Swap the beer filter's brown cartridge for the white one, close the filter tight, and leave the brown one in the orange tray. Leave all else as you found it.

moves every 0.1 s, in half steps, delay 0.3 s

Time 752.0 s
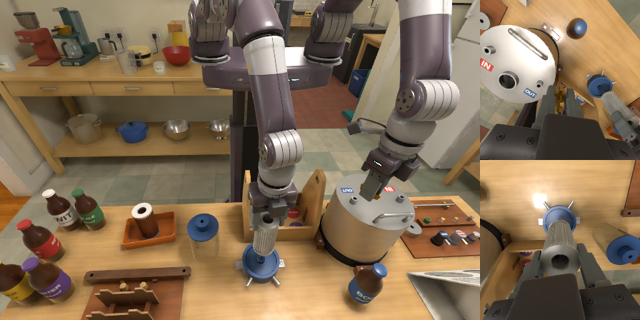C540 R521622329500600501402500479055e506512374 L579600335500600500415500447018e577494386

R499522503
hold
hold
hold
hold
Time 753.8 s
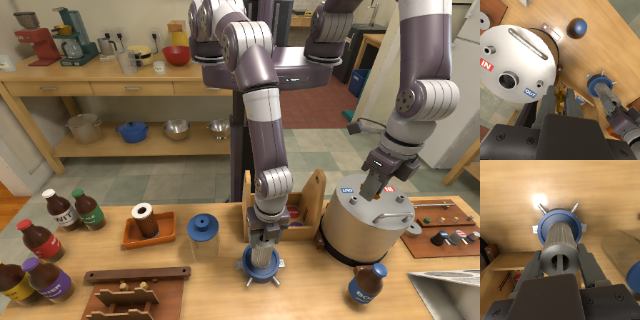C540 R521641330500600500402500479055e506531371 L579600335500600500415500447018e577494386

R498498501
hold
hold
hold
hold
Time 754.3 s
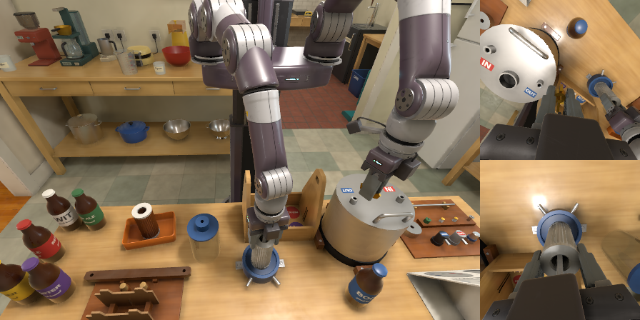C540 R521642330500600500402500479055e506532371 L579600336500600500415500447018e577494386

hold
R498498504500500500524
hold
R499498503
hold
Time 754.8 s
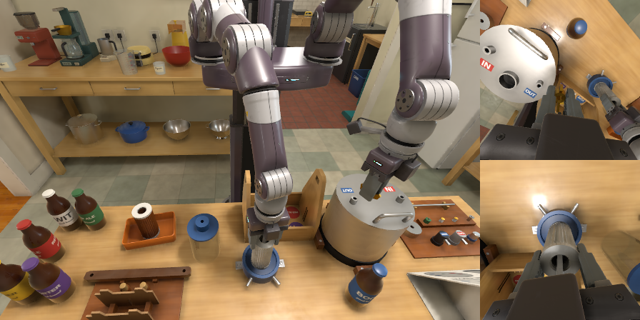C540 R521642329500600500402500479055e506532371 L579600335500600500415500447018e577494386

R499490503
R499472503
R498448501
R498420501500502500500
R492404503500502500489
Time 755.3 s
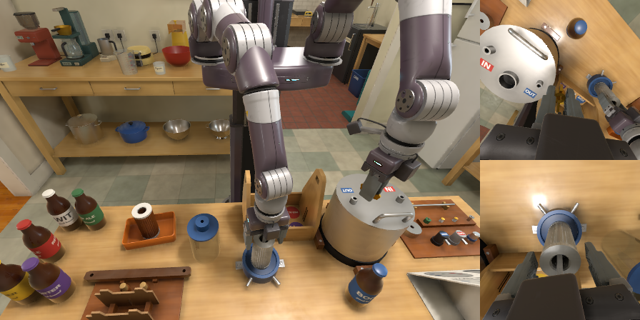C540 R521642330500600500402500479079e506531371 L579600335500600500415500447018e577494386

R477404509500504500500
R453422516500506500500
R421456523503508501500
R403484528503508501500
R397498530501508502500
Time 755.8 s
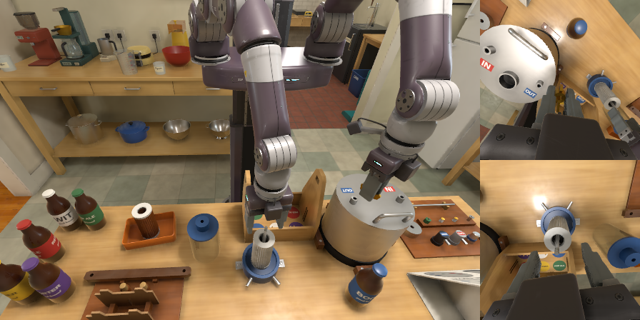C540 R520623330500600499402500481068e504511374 L579600335500600500415500447018e577494386

R397504530501508502500
R398508532500510500500
R408524529500510500500
R433554522501510502500
R460574516501508502500
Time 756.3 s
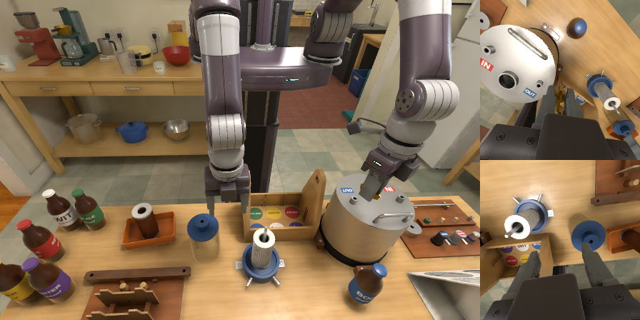C540 R494616337500600500401500489068e489501375 L579600335500600500415500447018e577494386

R481566508499506503500
R496544505498504501500
R502520503
hold
R499498503
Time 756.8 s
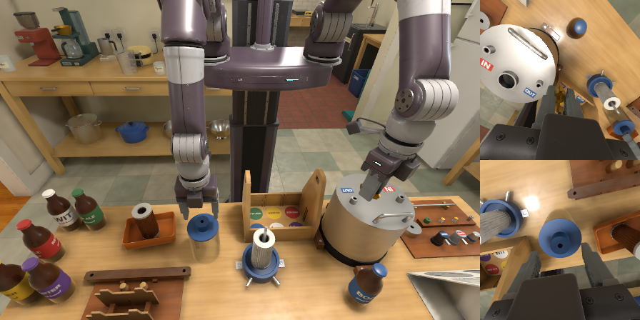C540 R478630341500600500400500497068e479510371 L579600335500600500415500447018e577494386

hold
R500504500
R499518498
R499528498
R500532500
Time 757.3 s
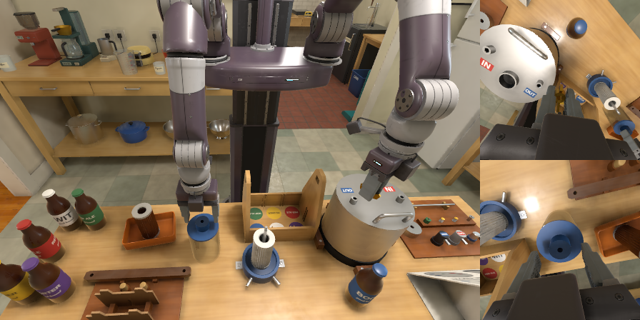C540 R479632342500600500400500497068e479512371 L579600335500600500415500447018e577494386

R501528504
hold
R499500503
hold
R501498502500500500460
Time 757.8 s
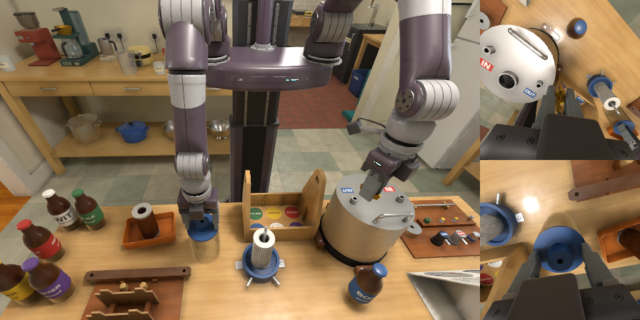C540 R479640341500600500400500497068e479519369 L579600335500600500415500447018e577494386

R501498502500500500460
R501498502500500500460
R499498503500500500490
R499498503500500500490
R499498503500500500490
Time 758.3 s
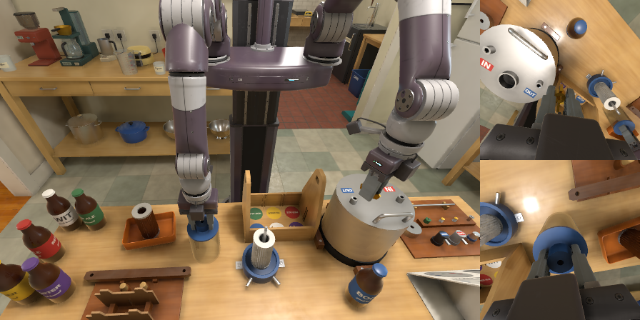C540 R479640341500600500400500497037e479520369 L579600335500600500415500447018e577494386

hold
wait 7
R501478502
R501452502
R500424500500498500500
R501404502500496500500
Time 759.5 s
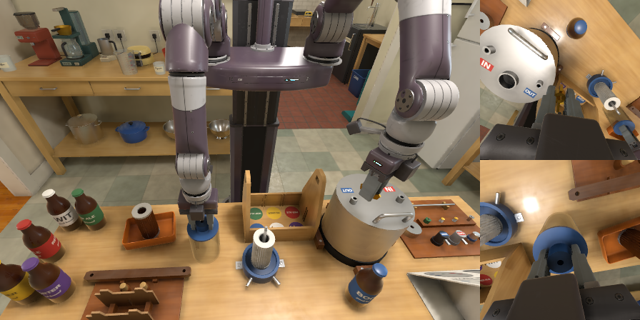C540 R479640341500600500400500497037e479520369 L579600335500600500415500447018e577494386

R501394502500496500500
R500392500500496500500
R502394499500496500500
R506392498500496500500
R519398496501496502500
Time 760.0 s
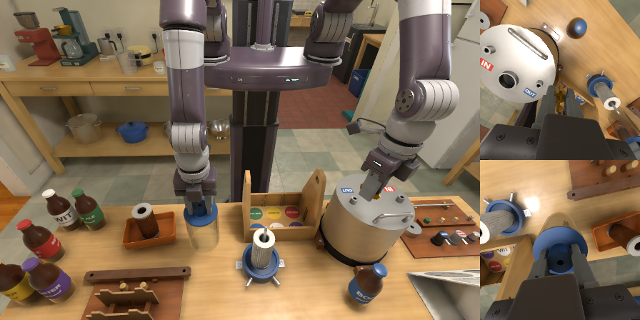C540 R479619341500600499400500495037e479501374 L579600335500600500415500447018e577494386

R538404491501494502500
R559422483500494500500
R580440478499494498500
R594462474499492498500
R598480473500492500500
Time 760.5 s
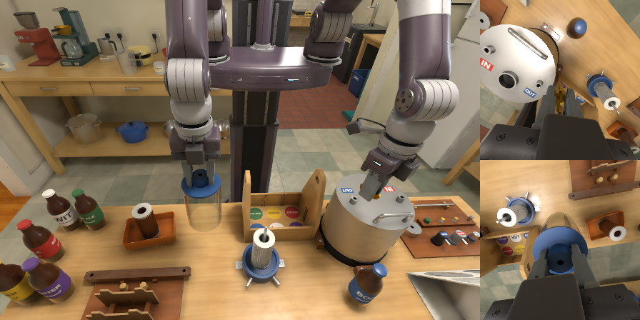C540 R482594340500600500400500492037e482482385 L579600335500600500415500447018e577494386

R601492474500494500500
R599502475499494498500
R581532480499494498500
R557564487499494498500
R530588494
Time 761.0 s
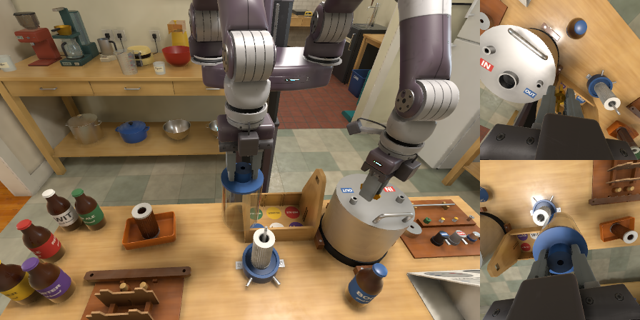C540 R508583333499600500401499485037e495483385 L579600335500600500415500447018e577494386

R509600499499498498500
R499602503
R498596504
R498578504
R498554504499498498500
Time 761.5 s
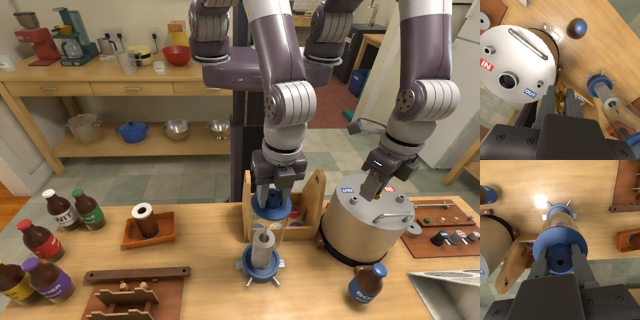C540 R522601329500600500402500481037e504499378 L579600335500600500415500447018e577494386

R498526504
hold
hold
hold
hold
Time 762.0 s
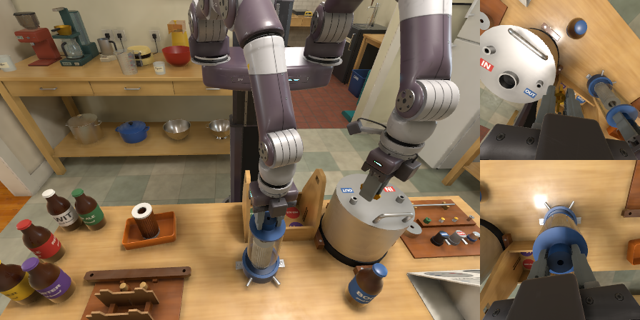C540 R522620329500600500402500479037e506512374 L579600335500600500415500447018e577494386

R497500502
R497504502
R498506504
R498508504
R498508504
R499508503
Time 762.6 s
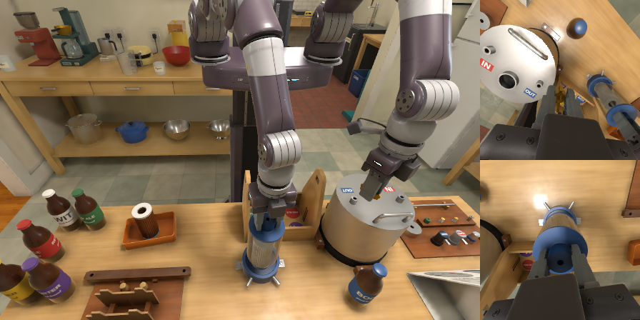C540 R521621329500600500402500480037e506513374 L579600335500600500415500447018e577494386

R499506503
R498506501
R498508501
R499508503
R499508503
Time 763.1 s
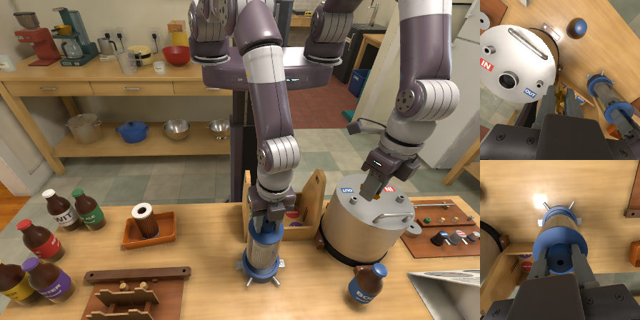C540 R521623330500600500402500480037e506515374 L579600335500600500415500447018e577494386

R499508503
R499506503
R499506503
R499508503
R497508502
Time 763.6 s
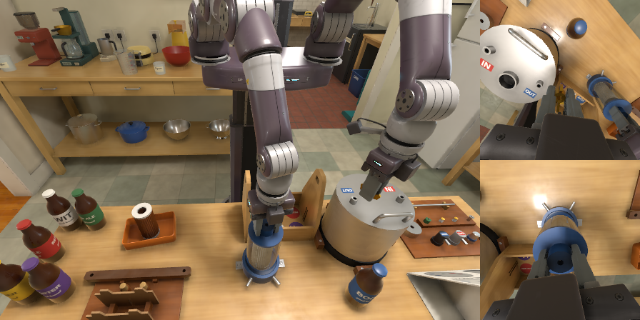C540 R521626330500600500402500480037e506518373 L579600335500600500415500447018e577494386

R497506502
R499508503
R499508503
R499508503
R499506503
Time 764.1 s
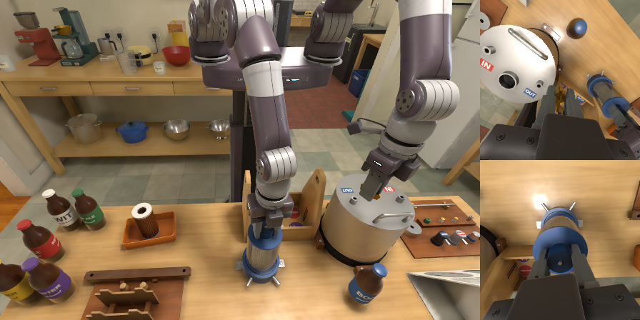C540 R521630330500600500402500480037e506520373 L579600335500600500415500447018e577494386

R499506503
R499508503
R497508502
R498512504
R498498501
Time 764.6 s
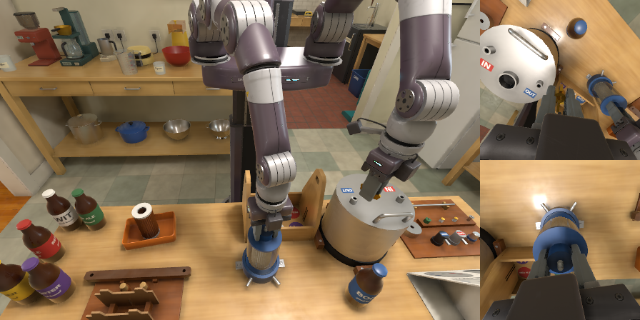C540 R521632330500600500402500480037e506523372 L579600335500600500415500447018e577494386

hold
R498498501
hold
hold
hold
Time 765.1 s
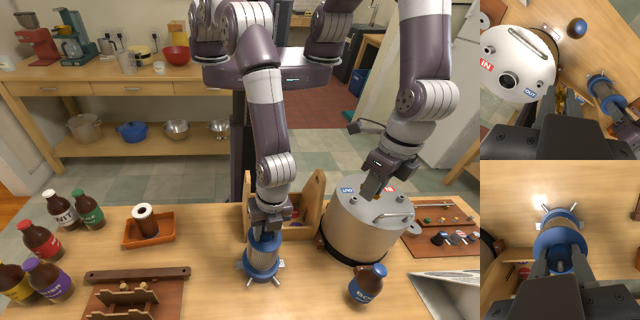C540 R521633329500600500402500480037e506523372 L579600335500600500415500447018e577494386

R498498504500500500521
hold
hold
hold
hold
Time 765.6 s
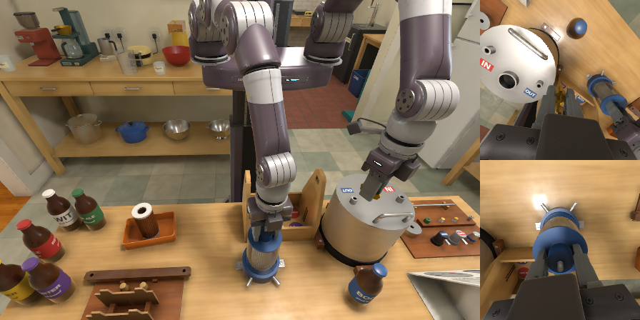C540 R521633330500600500402500480056e506523372 L579600335500600500415500447018e577494386

R499486503
R499466503
R495438503500502500500
R489412505
R469410514500506500500 L490500502500502500500
R441428527501510502500 L472504502500506500500
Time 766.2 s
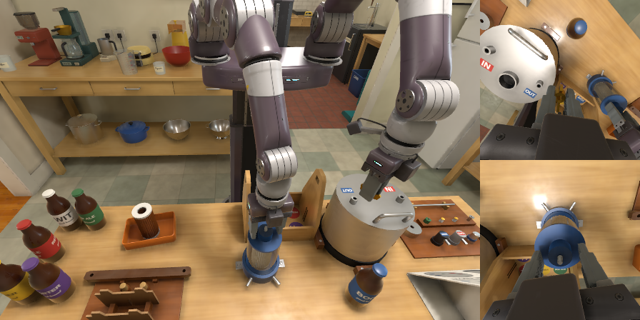C540 R521628330500600500402500480058e506520373 L579600335500600500415500447018e577494386

R419448534501512502500 L448512499500510500500
R405466539502512499500 L426518495500516500500
R399476541502512499500 L412522493498518501500
R399478544501512502500 L408522493498518501500
R400478545501512502500 L409522495498520501500
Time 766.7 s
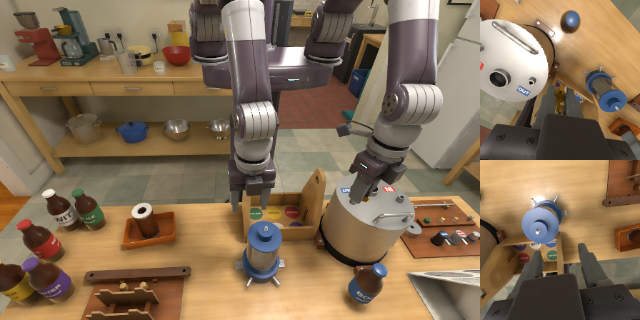C540 R507608336500600499401500488058e498499377 L571603335500600501412500453018e573495385

R402476544501514502500 L410524497498520501500
R403478543501514502500 L410524497498520501500
R403478543501512502500 L409522495498520501500
R419482537501510502500 L411522494498520501500
R439486528501508502500 L413522494498520501500
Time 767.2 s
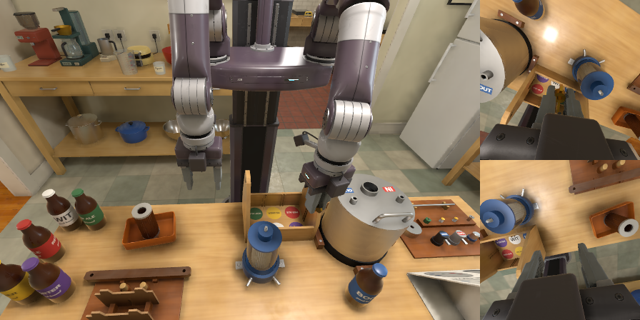C540 R480603347501600499400501500058e481487382 L546610332500600500405501470018e559503382

R464490518 L431524495501516502500
R487494509501502502500 L452528497501512502500
L473530499498508501500
L488532501
L497524502
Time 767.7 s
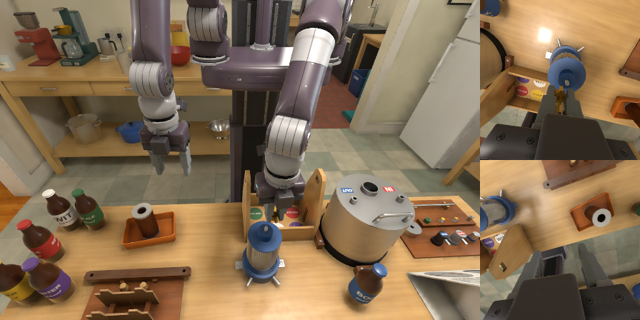C540 R462599353501600499400501507058e469482388 L523617330501600501401501486018e545515381

hold
hold
hold
hold
hold
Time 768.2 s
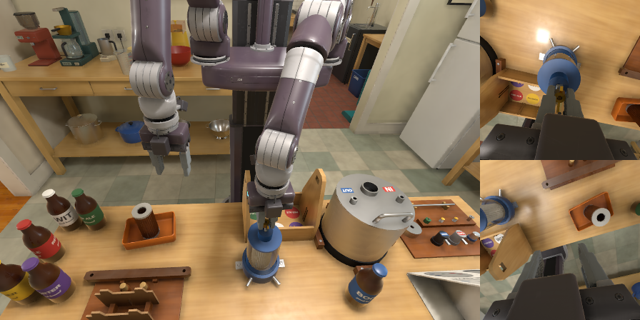C540 R463599353500600500400500507058e469482388 L520623330500600500401500489018e543522381

L504498502
R504498502 L507498503
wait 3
L503500501
L502504499
L502506499
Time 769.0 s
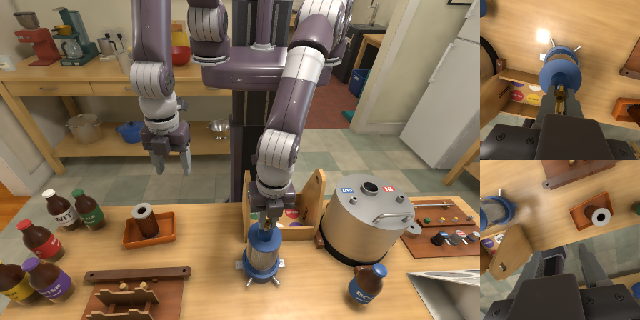C540 R463599353500600500400500507058e469482388 L521623330500600500401500489018e543522381

L503508501
L504508502
L502508503
L501508502
L501512502
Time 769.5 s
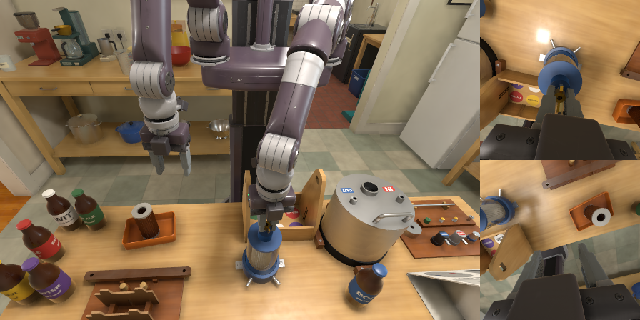C540 R463599353500600500400500507058e469482388 L521624329500600500401500489018e543524380

L501510502
R503498501 L501508502
L501510502
L500500500
hold
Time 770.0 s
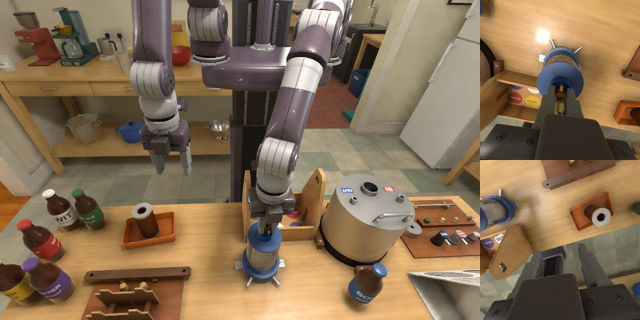C540 R463599354500600500400500507058e469482388 L521627330500600500401500489018e543526380

hold
hold
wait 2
L501500502500508500500
L500500500500548500500
L500500500501588502500
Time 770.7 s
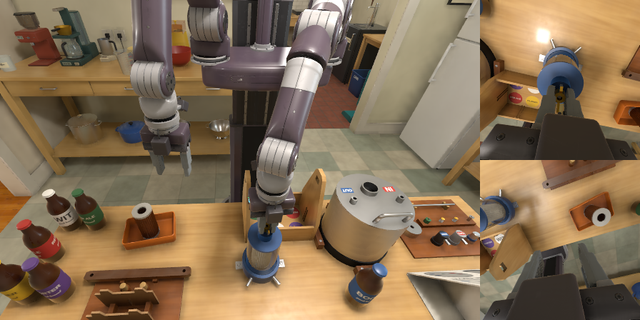C540 R463599353500600500400500507058e469482388 L521627330500600500401500489018e543527380

L501500502501606502500
L501500502498610501500
L503500501498610501500
L503500501501610502500
L503500501501612502500
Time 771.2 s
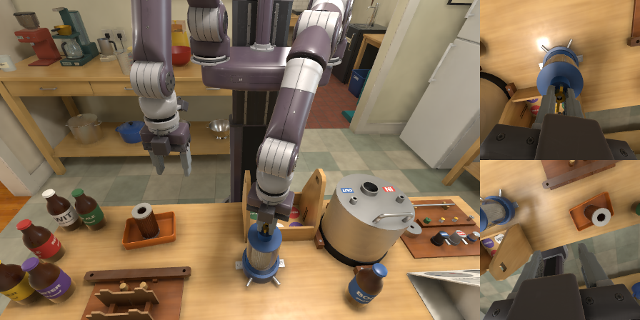C540 R463599353500600500400500507058e469482388 L521627330500600501410500543018e543527380

L504500499500604500500
L503500498498562501500
L503500498498522501500
hold
hold
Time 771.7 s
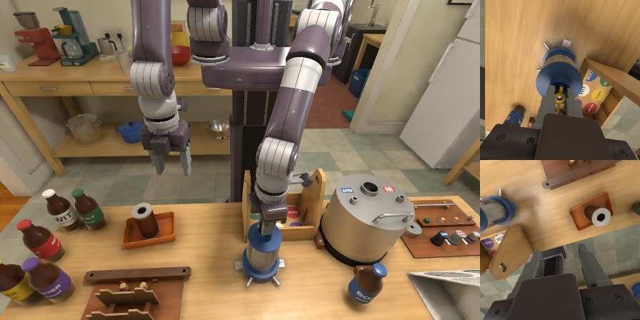C540 R463599353500600500400500507058e469482388 L521627330500600500490500599018e543527380

L503498501500500500500
hold
hold
hold
L502498503
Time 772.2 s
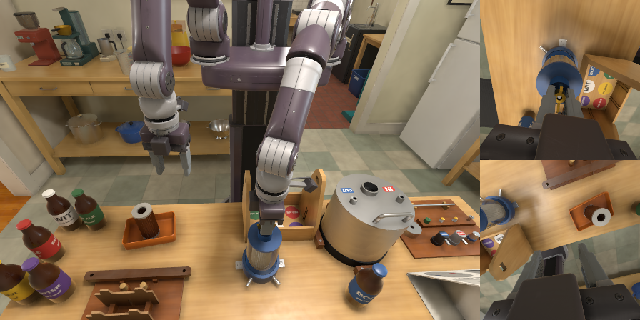C540 R463599353500600500400500507058e469482387 L521627330500600500499500600018e543526380

hold
hold
hold
L501498502500500500534
hold
hold
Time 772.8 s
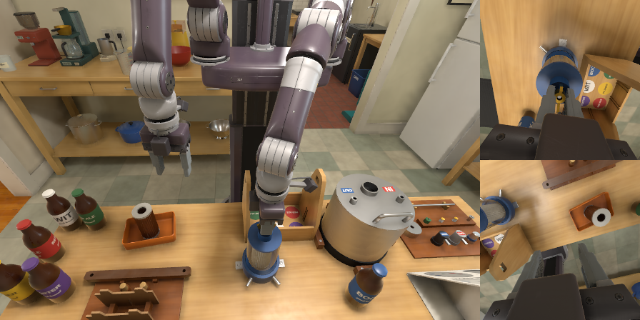C540 R463599353500600500400500507058e469482388 L521627330500600500499500600018e543526380

L502498503
hold
L524496488495490503500
L555492464486476507500
L551492450486468507500
L518494449493466505500
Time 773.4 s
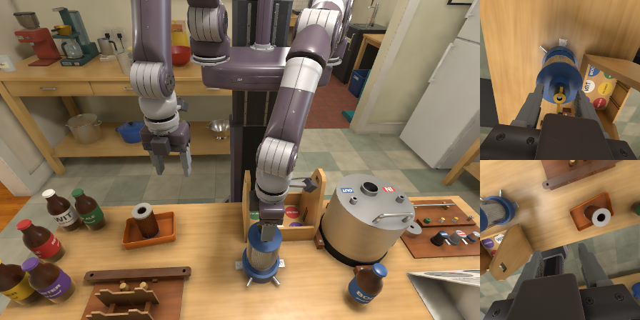C540 R463599353500600500400500507058e469482388 L521627330500600500499500600052e543526380

L479496456497464502500
L449498472499462503500
L445500502499464503500
L462500533499464503500
L499498554499464503500
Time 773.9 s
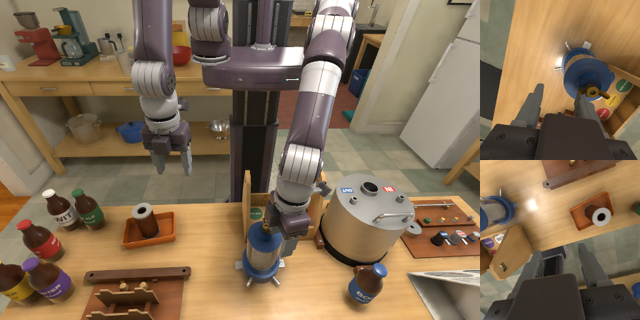C540 R463599353500600500400500507058e469482388 L527626318497600492471506595052e548530377

L537496564502466503500
L563498556504466502500
L577498530502466503500
L557498494502466503500
L530496455501464502500
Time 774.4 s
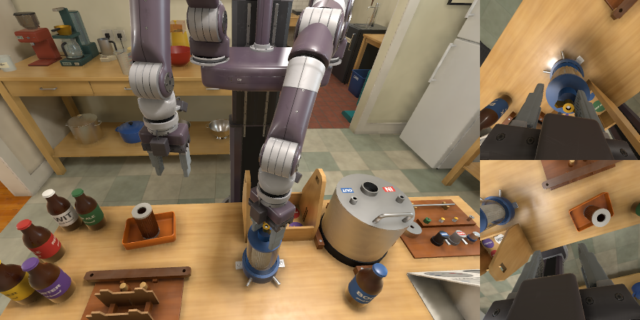C540 R462599353500600500400501507058e469482388 L522626325497600491440505580052e545523380

L496500445503464501500
L463500447501464502500
L454500486499464503500
L459498529498464501500
L481496560499464503500
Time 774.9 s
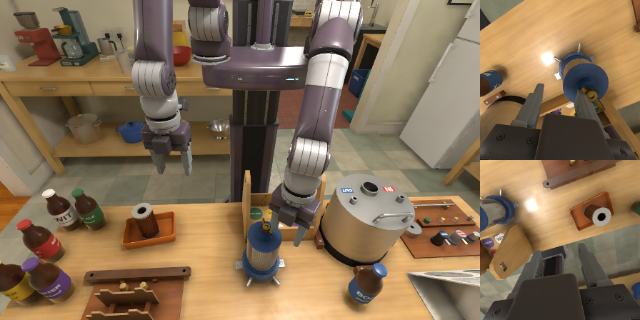C540 R463599353500600500400500507058e469482387 L532626323496600493416501555052e550524378

L507496580501464504500
L533498572502466503500
L550498543502466503500
L550500502502466503500
L543500460501464502500
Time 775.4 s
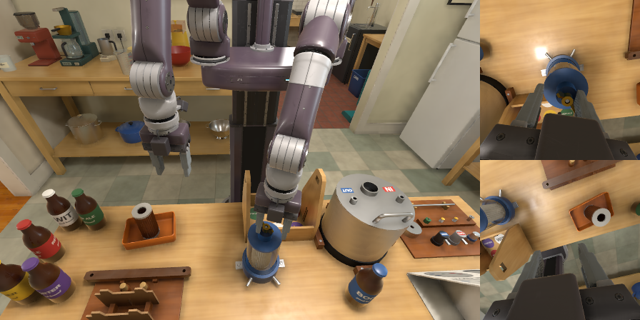C540 R463599353500600500400500507058e469482388 L525626330497600491403499523052e546520381

L518500441501464502500
L486502444501464502500
L460500477501464502500
L446496520499464503500
L456496555499464503500
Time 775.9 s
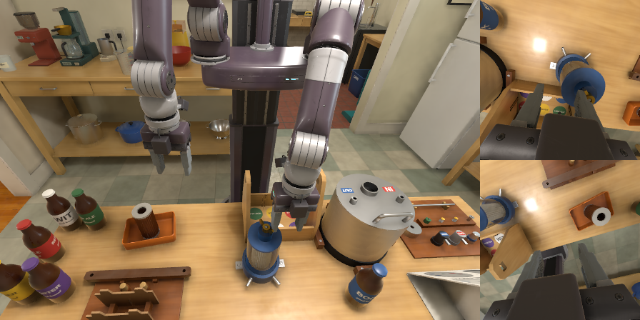C540 R463599354500600500400500507058e469482387 L534626329496600492401495490052e551520380

L473496577499464503500
L500498573501464504500
L530498547502464503500
L548498510502464503500
L553500475502466503500
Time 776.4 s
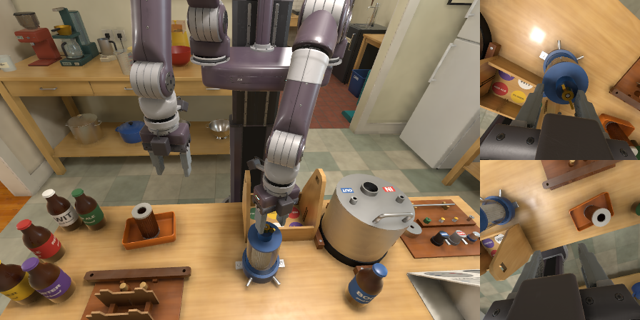C540 R463599353500600500400500507058e469482388 L524627332497600492409494460052e544518383

L538500449502464503500
L505500451503464501500
L465498471501464502500
L435496501499464503500
L431496531498464501500
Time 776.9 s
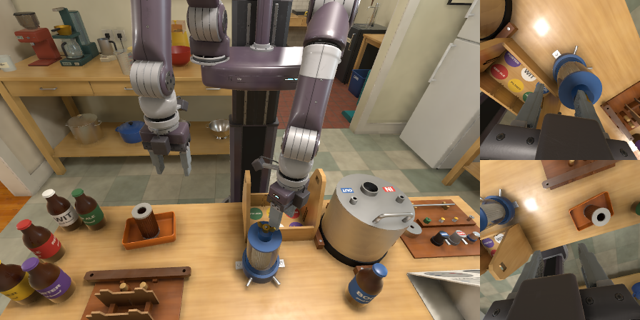C540 R463599353500600500400500507058e469482388 L532627335496600493430492429051e550516382

L442498553499464503500
L469500529502466503500
L499502474507466500500
L517502451510474498500
L527502469509488496460
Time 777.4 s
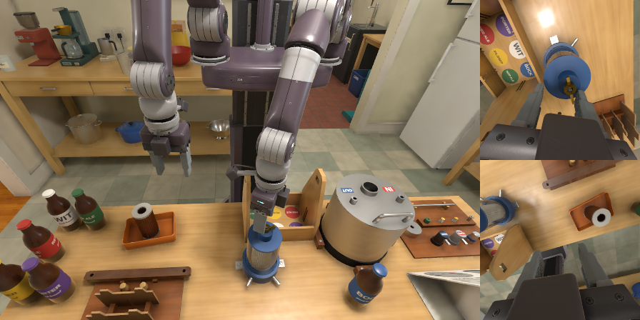C540 R463599353500600500400500507058e469482388 L518627336497600492459492409052e541518384

L522500490506498498460
L510498500502502499466
hold
hold
L503496498500500500500
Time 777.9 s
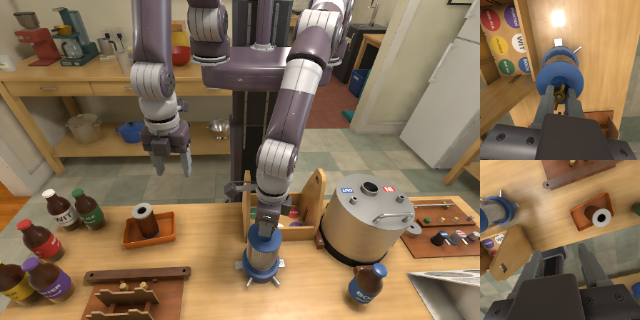C540 R463599353500600500400500507058e469482388 L521628330500600501477500403018e543527380

hold
hold
L503496498498544501500
L503496498500586500500
L503496498500600500500
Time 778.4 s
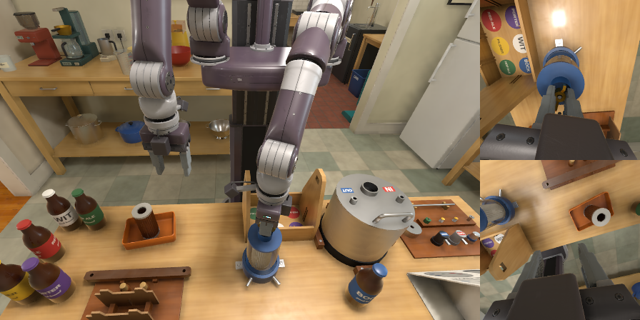C540 R463599353500600500400500507058e469482388 L521628330500600501476501403018e543527380

L503496498498602501500
L503496498498602501500
L503496498498602501500
L502496496498602501500
L502496499500602500500
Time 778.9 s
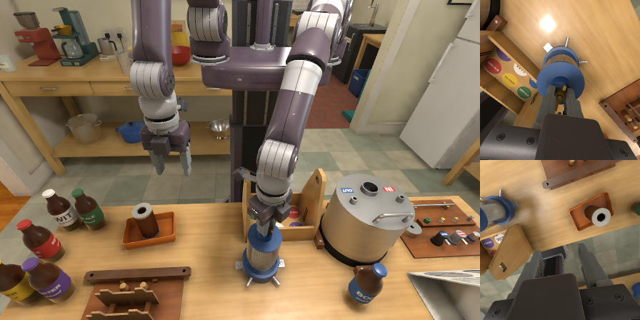C540 R463599353500600500400500507058e469482388 L521628330500600501419500441018e543527380

L501496502500602500500
L502496503500602500500
L503496505500602500500
L505496504500600500500
L504498502500500500500
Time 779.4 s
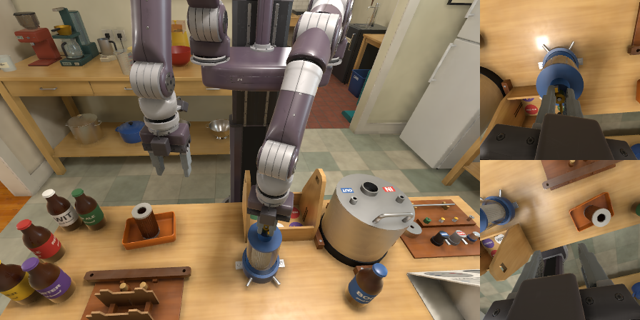C540 R463599353500600500400500507058e469482388 L521628329500600500405500533017e543527380

hold
hold
hold
hold
L501498502500500500500
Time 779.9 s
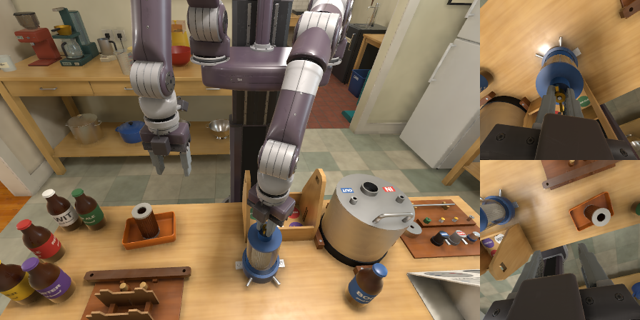C540 R463599353500600500400500507058e469482388 L521628330499600501424499564017e543527380

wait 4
L501498502500500500500
hold
hold
hold
L501498502500500500525
hold
hold
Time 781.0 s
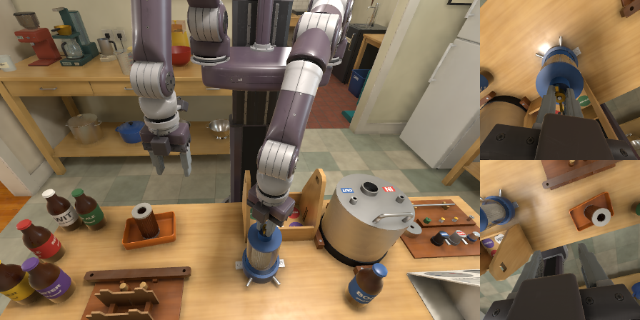C540 R463599353500600500400500507058e469482388 L521628330500600501424499565017e543528380

hold
L502492503498498501500
L504478502
L505458504
L506434508
